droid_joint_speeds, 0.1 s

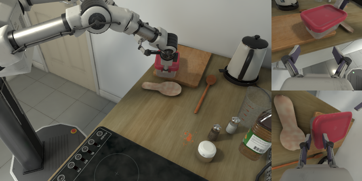R joints 109 2 52 35 -49 4, 767 -173 1005, 22 43 -87, 39 78 49, 36. L joints 99 -2 54 87 -52 53, 773 53 968, 37 -80 -47, -91 -42 0, 96. Torso joints 737. Camera 385 -929 1609, 21 70 -68, 96 -28 0

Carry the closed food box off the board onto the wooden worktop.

[-0.03, 0.00, -0.05, 0.00, -0.01, 0.01, 0.63, 0.00, 0.00, 0.00, 0.00, 0.00, 0.00, 0.01, 0.000]
